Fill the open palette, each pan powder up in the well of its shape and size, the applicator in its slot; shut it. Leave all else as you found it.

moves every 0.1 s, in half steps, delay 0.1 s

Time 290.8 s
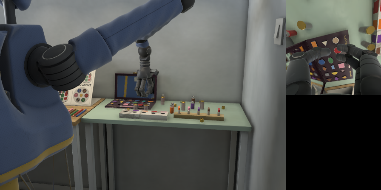C514 R505599652501600500441500419015t500481659i515518660m485518660e536471554

R615496534503542495500e514526499
R615498534502542497500e510528506
R614496536504544498500e507528511
R614496536505544496500
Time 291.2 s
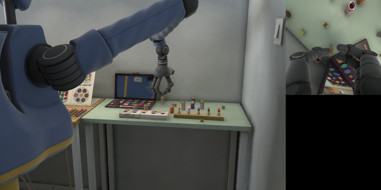C514 R531599660501600501418502443015t500481659i515518660m485518660e538476554

R610500534503542495500
R593508528502534497500
R571516522502526497500
R543516514502516497500
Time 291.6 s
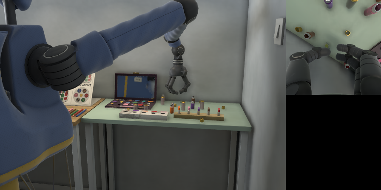C514 R552601666503600501406503467015t500481659i515518660m485518660e539483559

R519512507502508497500
R503506502
hold
hold
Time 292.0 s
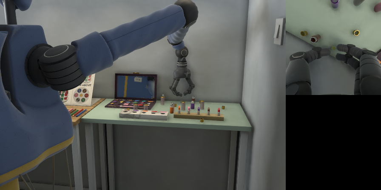C514 R555603667504600502405504470015t500481659i515518660m485518660e539485559

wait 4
R497496501
hold
hold
hold
R497514498
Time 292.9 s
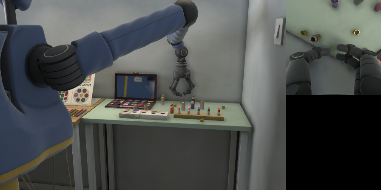C514 R555603668504600502405504470015t500481659i515518660m485518660e539485559

R494534499500502500500
R496542500
R498540499e516550505
R498528499
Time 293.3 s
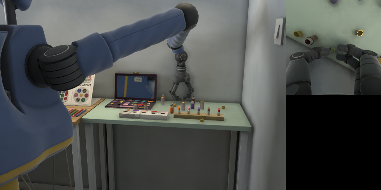C514 R554611668504600502404504471015t500481659i515518660m485518660e541491560

R499518497
R496504500
hold
hold
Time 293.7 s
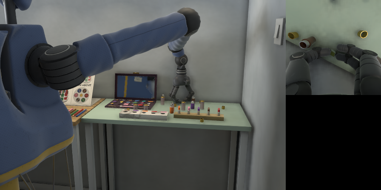C514 R554614667504600502404504471015t500481659i515518660m485518660e542494560

hold
Rt500505500i500495500m500495500
hold
Rt500505500i500495500m500495500
Rt500504500i500495500m500494500
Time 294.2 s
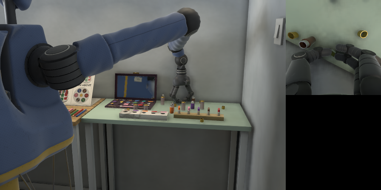C514 R554614667504600502404504471007t500484659i515514660m485514661e542494560

Rt500499499i500495500m500499499
Ri500495500
Rt500502498i500500499m500497498
Rt500504498i500500499m500497499
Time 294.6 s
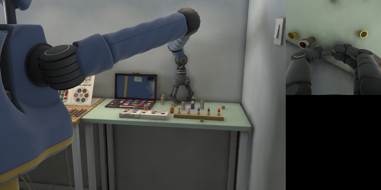C514 R554614667504600502404504471005t500484659i515509660m485514660e542494560

hold
hold
hold
R495496497m500496498
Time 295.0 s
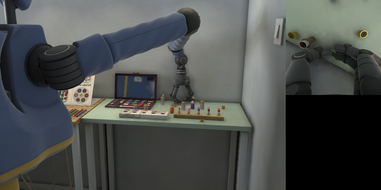C514 R554614667504600502404504471005t500485659i515510659m485514661e542494560

R490496497501502498500
R484496495501508498500
R480496495500516500500
R475496494501528503500
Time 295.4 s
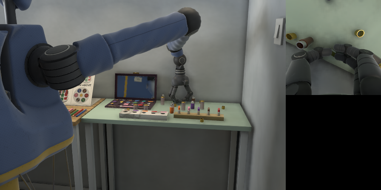C514 R552614667505600502403505477005t500485659i515510659m485514661e542494559

R475498494500534500500
R483498494500530500500
R488496497500522500500
R492496498500512500500
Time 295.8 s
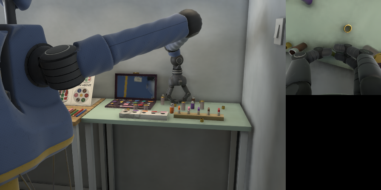C514 R548614666505600502400505499005t500485659i515510659m485514661e543496558

hold
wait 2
Rt500501499m500498499
Rt500499500m500499500
Rt500498500i500502500m500502500
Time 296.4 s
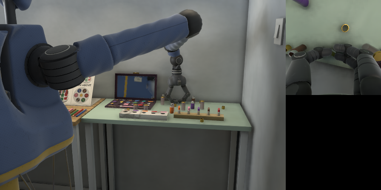C514 R548614666505600501400505500005t500484659i515510659m485514661e543496559

Rt500497500i500503500m500503500
Rt500496500i500506500m500505500
Rt500496500i500508501m500504500
Rt500498500
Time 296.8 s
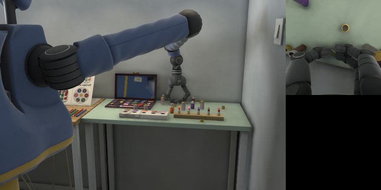C514 R548614666505600501400505500012t500481659i515513659m485517661e543496559

Rm500501499
Ri500502500
hold
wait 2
R498482499500498500500t500502499i500499499m500499499
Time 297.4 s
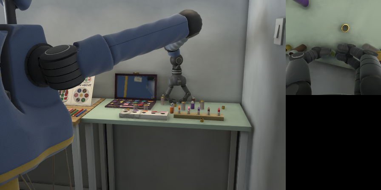C514 R548614666505600501400505500017t500480659i515519660m485519660e543496559

R499466502500496500500t500503498i500498499m500498499
R498450503500486500500t500501500i500499500m500499500e488472504
R499444506500474500500t500502500i500498500m500499500
R500458507498464499500t500501500m500499500
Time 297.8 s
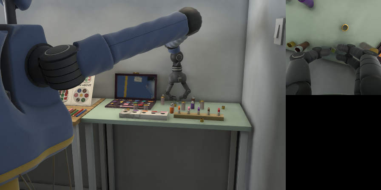C514 R548607666504600502400504492014t500481658i515518660m485518660e542489558

R502482508498462499500t500502499
R501494510500470500500t500499500
R500496504500482500500t500499501m500500501
R500496500500490500500
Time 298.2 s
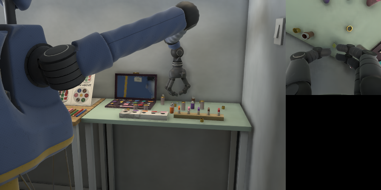C514 R548603668504600502405504469012t500482658i515517660m485517659e540487559

R498496499
hold
hold
R497516501501502498500
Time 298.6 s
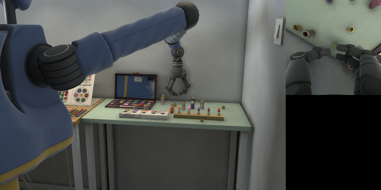C514 R549603668503600502406504466013t500482659i515517660m485517660e540487559

R498534499
R498542499500502500500
R497538498
R497528498
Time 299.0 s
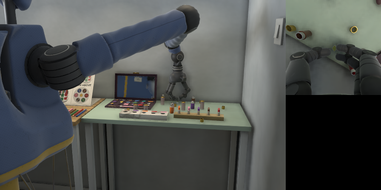C514 R549612668504600502406504467013t500481659i515517660m485517660e541492560

R498514499
R498504499
hold
hold
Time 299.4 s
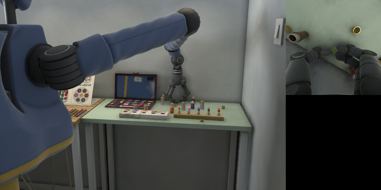C514 R549614668504600503406504467013t500481659i515517660m485517660e542494560

Rt500504500i500497501m500495500
R496498500t500505500i500496501
Rt500505500i500495501m500494500
Rt500504500i500495500m500494500
Rt500499499i500499499m500499499
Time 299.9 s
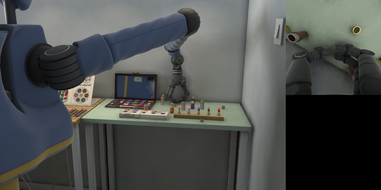C514 R548614668504600503406504467005t500486659i515513661m485513661e542494560

Rt500501498i500498498m500498498
Rt500502498i500497498
Ri500498499
Rt500503499m500498499
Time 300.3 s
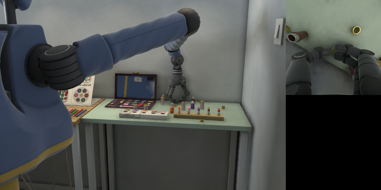C514 R548614668504600503406504467005t500485658i515513660m485512660e542494560

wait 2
R497488501
R494476499
R485456491500502500500e495478497
R471440482500504500500e497466486
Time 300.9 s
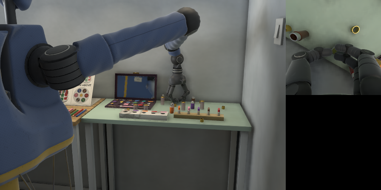C514 R548611668504600503406504467004t500485658i515513660m485512660e541491559

R452434471500506500500
R435442461498510499500
R420462454497512501500
R411480453499514502500
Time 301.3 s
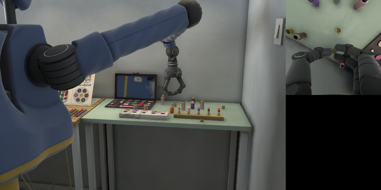C514 R537599661505600503404505473004t500485658i515513660m485512660e543484552

R410492452499514502500e508494479
R409496454497514501500e502494489
R409498461497514501500e494484499
R412498468499514502500e485470505
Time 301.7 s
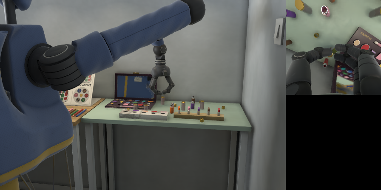C514 R518597651505600502402505483004t500485658i515513660m485512660e543480548

R415498474499514502500e484478511
R415498482499514502500e490496517
R418500488499514502500e490506524
R421498495499514502500e487506529
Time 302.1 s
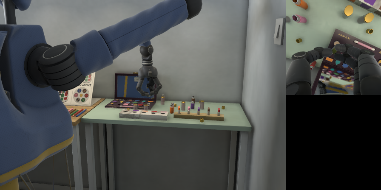C514 R500597646505600502400505494004t500485658i515513660m485512660e540476551

R423500500499514502500e481502535
R423498507499514502500
R425498513499514502500
R428498519500514500500
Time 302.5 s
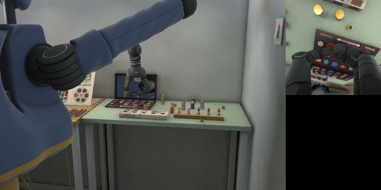C514 R483597646505600501400505505004t500485658i515513660m485512660e535476560

R429500525500514500500e466504552
R431504529500514500500e451486554
R438514530500512500500e448480551
R443526529500510500500e458500550
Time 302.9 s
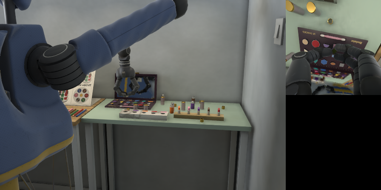C514 R468599652505600500401505515004t500485658i515513660m485512660e524473572

R454538522500508500500e476524544
R467542515502506501500e488534535
R482530510502504501500i500497498
R493516503
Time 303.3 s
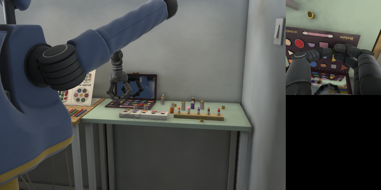C514 R460607656505600500402505521004t500485658i515513660m485512660e520478580

hold
hold
R497498501
R497498501
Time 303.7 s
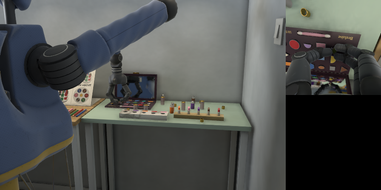C514 R459609656505600500402505522004t500485658i515513660m485512660e520479580

hold
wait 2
R499498497
hold
hold
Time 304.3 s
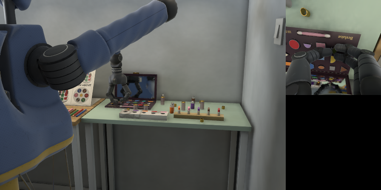C514 R459609656505600500402505521004t500485658i515513660m485512660e520479580

R497496501
hold
R497500501500502500500
R498508499500504500500
R498510499
R498510499
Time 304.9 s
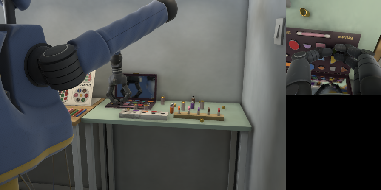C514 R459610656505600500403505523004t500485658i515513660m485512660e520480580

R496508500
R496508500
R498504499
hold
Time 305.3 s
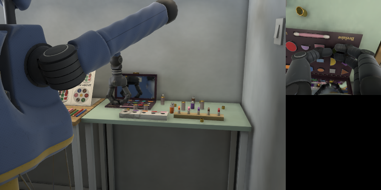C514 R459612656505600500403505523004t500485658i515513660m485512660e520481581

R498498499
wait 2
Rt500501499i500498499m500499499
Rt500500501i500499500m500499500
Rt500498500i500502500m500502500
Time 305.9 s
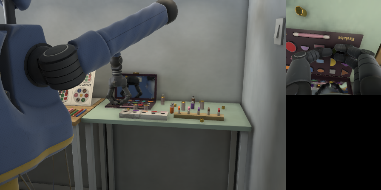C514 R459612656505600500403505523005t500485658i515513660m485512660e521482581

Rt500497500i500503500m500503500
Rt500496500i500504500m500504500
Rt500498500m500504500
Rm500502500
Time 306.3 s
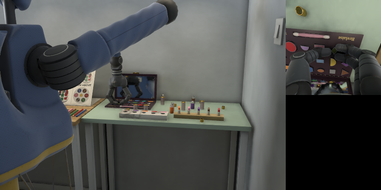C514 R459612656505600500403505523011t500482659i515516660m485516660e521482581

hold
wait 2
R497482498
R498462496499500502500
R496434491501500503500e504464474
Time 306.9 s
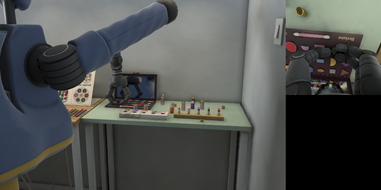C514 R459610656505600500403505523012t500482659i515517660m485517660e521480579

R494412482501500503500e507450462
R490414473500500504500e510458460
R490432470499500506500e515470460
R493460477e514486473
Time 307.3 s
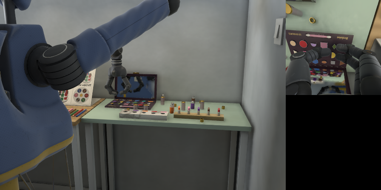C514 R458593652502600500403501523012t500482659i515517660m485517660e523470570

R495484485499500502500
R497496493
hold
hold
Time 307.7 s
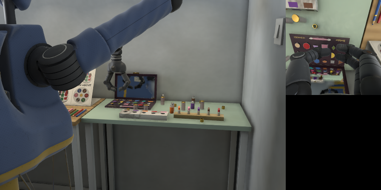C514 R458590649500600500403500523012t500482659i515517660m485517660e524469569

hold
Rt500491508i500509507m500509507
Rt500471518i500531518m500531518
Rt500443521i500551520m500551520
Rt500441511i500559511m500559511
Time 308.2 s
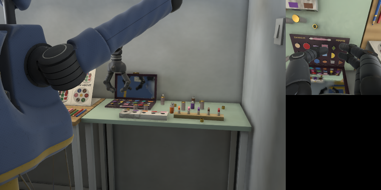C514 R458590649500600500403500523065t500456676i515543677m485543677e524469569

Rt500455501
Rt500477496
Rt500489497i500513497m500513497
hold
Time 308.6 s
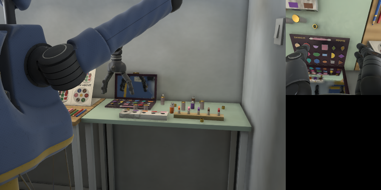C514 R458590649500600500403500523152t500410677i515585679m485585679e524469569

Rt500503499i500498499m500498499
R498492499t500512500i500489500m500489500
R498486499t500513500i500488500m500488500
R496476500t500512500i500490500m500489500
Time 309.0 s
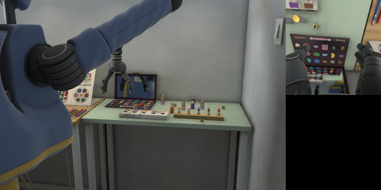C514 R458589649500600500403500523137t500419677i515579679m485579679e524468568

R496466500t500507499i500490499m500489499
R497454501t500506500i500489500m500489500
R498448499t500505500i500489500m500489500
R498446499502496501500t500506500i500488500m500488500e492472481
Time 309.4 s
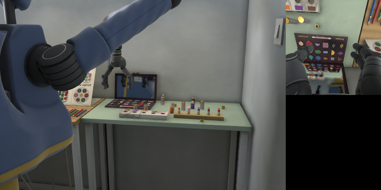C514 R458580649500600500403500523116t500428677i515567678m485566678e523464566

R497448501503492499500t500507500i500489500m500488500
R496456502507486497500t500508500i500489500m500489500
R499466506509482496500t500509500i500488500m500488500
R500478507509478496500t500509500i500488500m500488500
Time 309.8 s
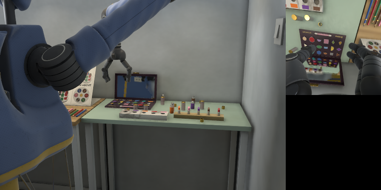C514 R458571650501600505401500514094t500436677i515554678m485553678e522458561

R500488507510472495500t500509500i500488500m500488500
R499494509513468494500t500509500i500488500m500488500
R501496510514466492500t500509500i500488500m500488500
R502498513513466489500t500510500i500495500m500495500e506492487
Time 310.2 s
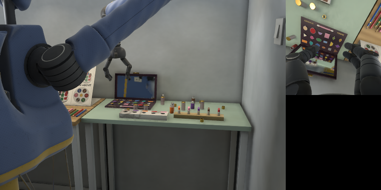C514 R459569652503599514401505490069t500447677i515539678m485539678e523457558

R502498515514466488500t500512500i500495500m500495500e503492488
R501498517514466488500t500512500i500496500m500497500e504496489
R503498518514466488500t500512500e507500488
R504498521513464487500t500502499i500496499m500496499e507500492
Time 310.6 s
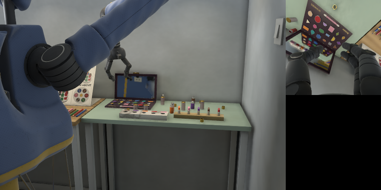C514 R460569657507596526407516466051t500461677i515534678m485534678e523454556

R504498524514466485500t500503500i500499500m500499500e506502494
R505498526515466483500t500503499i500497499m500497499e505502496
R506500529513466482500t500509499i500495499m500495499e505504499
R507498530513468482500t500501500i500499500m500499500e503504502
